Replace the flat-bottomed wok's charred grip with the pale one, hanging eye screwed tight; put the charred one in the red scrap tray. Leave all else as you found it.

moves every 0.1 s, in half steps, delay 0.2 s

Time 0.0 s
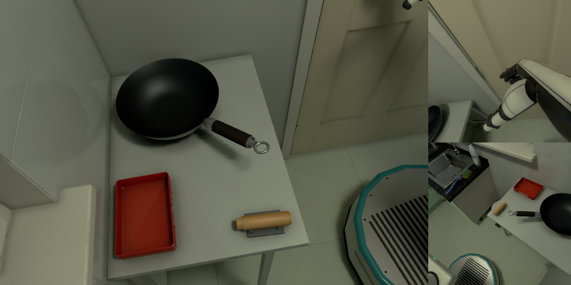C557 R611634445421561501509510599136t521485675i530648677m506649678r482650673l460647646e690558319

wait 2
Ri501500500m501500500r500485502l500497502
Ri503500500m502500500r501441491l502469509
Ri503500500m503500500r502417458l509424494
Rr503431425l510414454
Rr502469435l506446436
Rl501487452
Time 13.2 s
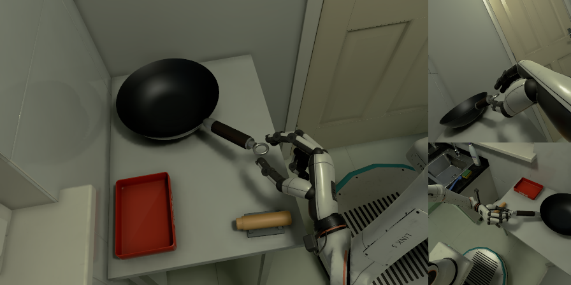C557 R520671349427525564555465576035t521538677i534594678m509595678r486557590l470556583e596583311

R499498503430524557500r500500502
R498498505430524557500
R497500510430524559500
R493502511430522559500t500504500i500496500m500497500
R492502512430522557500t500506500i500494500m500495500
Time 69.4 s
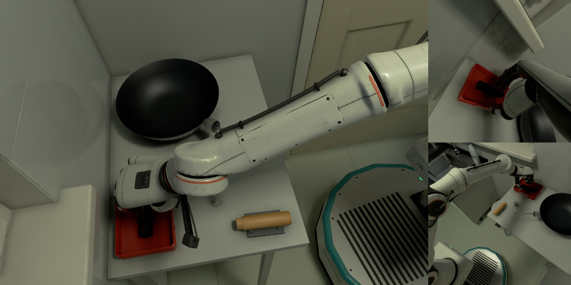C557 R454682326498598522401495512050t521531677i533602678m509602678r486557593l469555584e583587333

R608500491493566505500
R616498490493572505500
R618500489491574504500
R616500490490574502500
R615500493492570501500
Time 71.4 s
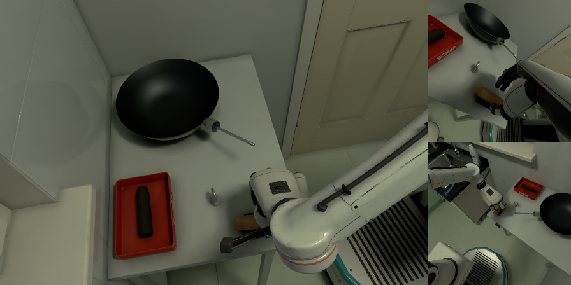C557 R515689319500600500491500600050t521531677i533602678m509602678r486557593l469555584e604571324

R501528502t500501500i500499500m500499500r500500501l501500501
R503522501t501510498i500494499m500494499r500500499l500500499
R503510501t502517495i499490498m500490497r499500496l500500496
Rt502520495i499489498m499489497l501501496
Rt499491502i501504501m500504501r500500503l500500502
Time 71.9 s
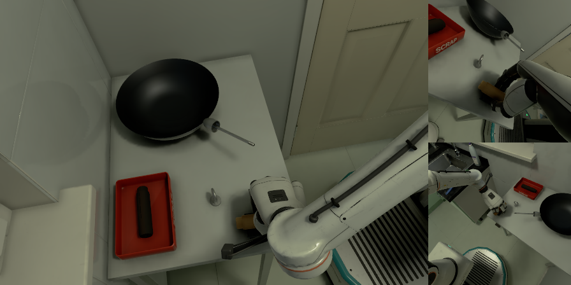C557 R515698319500600500491500600031t522542675i533595677m509595677r486557592l470555583e600574322

R501498502t499497501i500502501m500501501r500500504
Rt501513497i499494499m500494498r500501501l500500501
Rt503530490i498485496m499485495r500500496l501501496
Rt503532489i498484495m499484494r500500496
Rt503531489i498483495m499483494r500500496l501501496
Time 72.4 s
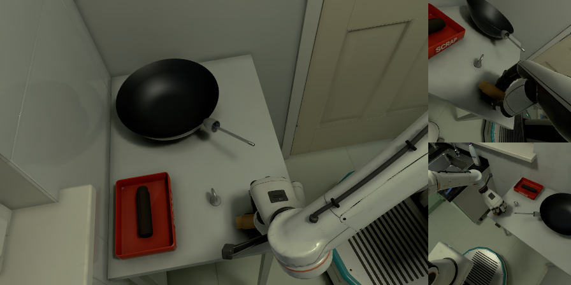C557 R515698319500600500491500600028t522544675i533594678m509593677r486558592l469556583e600574322

Rr500501496l501501497
Rr500501496l501501497
Rm500485494r500501496l500501497
hold
R503496501r499501496l500501497
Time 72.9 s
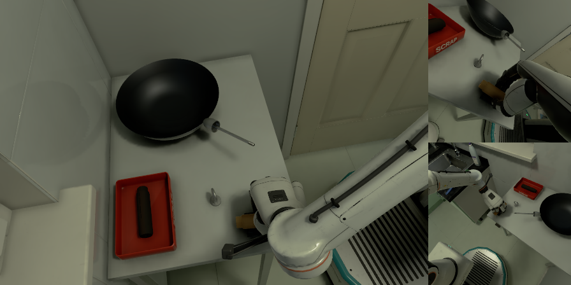C557 R515698319500600500491500600027t522544675i533593677m508592677r486558585l470558577e600574322

R501482502
R501466504498502501500
R507452512490512502500t502532488r500502498l500501498
R516448526480522499500
R527444543467536498500
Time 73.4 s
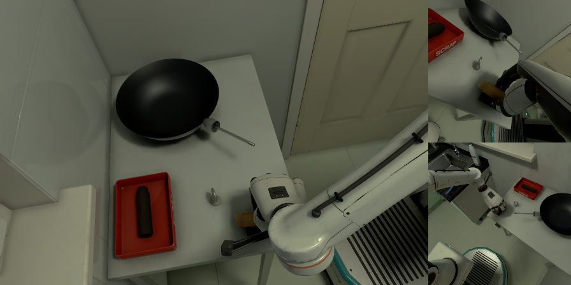C557 R515693319499600498493501600027t522544675i533592677m509592677r486559581l469559573e602573323

R534446556456550497500
R539444564450556498500
R543444563447556496500
R544446560449556496500
R541450557452554497500
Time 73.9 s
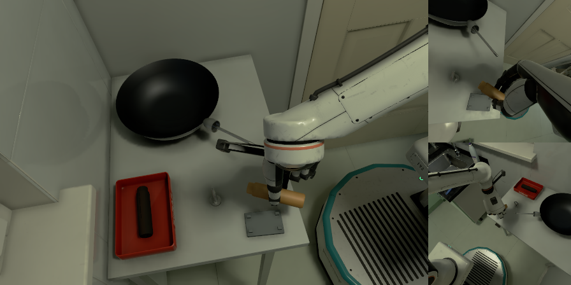C557 R523678331491593464533537587027t521544675i533592677m509592677r486561579l469560572e614563338

R530460551460544496500
R518472542471532496500
R499490532484518497500
R484502525
R486506514499500498500
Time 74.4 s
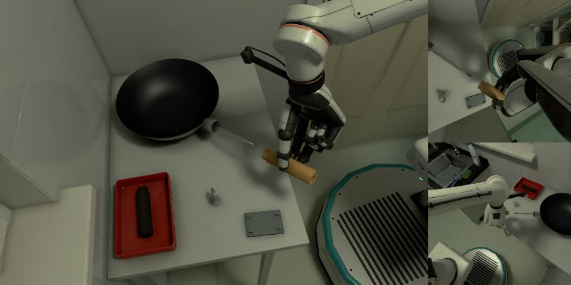C557 R530667343472575440562562548027t521544675i533592677m509592677r486561579l469560572e626558349

hold
hold
hold
R492500507501498502500
R484500515
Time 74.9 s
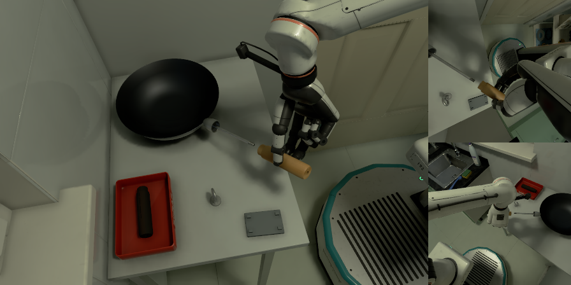C557 R528668345472574439563562547027t521544675i533592677m509592677r486561579l469560572e623559351

R483502517
R485504516
R485504516
R486502514501500502500t504532488i499486496
R493502509
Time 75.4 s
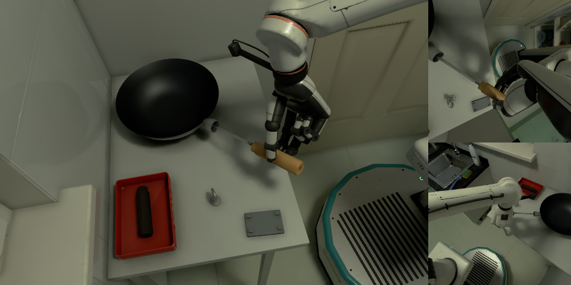C557 R524669349473574439562562548027t520544675i533592677m509592677r486561579l469560572e620560352

hold
hold
hold
R507496495
R513494489
R518492485
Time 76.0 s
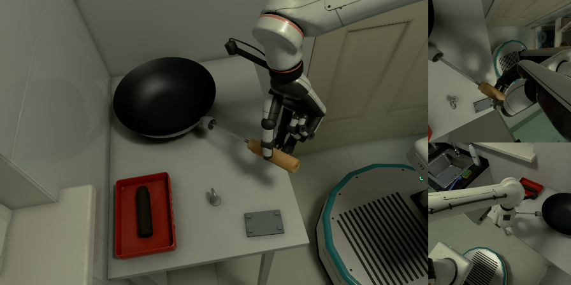C557 R523669350472574439562563548027t520545675i533592677m509593677r486561579l469560572e618561353

R518492485
R512494491
hold
hold
Rt505532489i498485496m498484494
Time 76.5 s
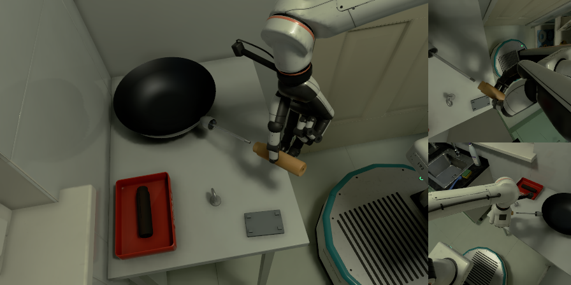C557 R526668347472574439562563548027t521545675i533592677m509592677r486561579l469560572e622559351

R501498502
R492496507
R486494514497500499500
R483496517
R483500517
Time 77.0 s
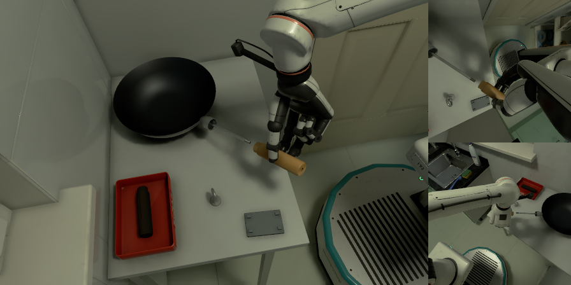C557 R525668348472574439562563548027t522545676i533593678m508592677r486561579l469560572e621559352

R484504515
R486504514501500502500
R492502512
hold
hold
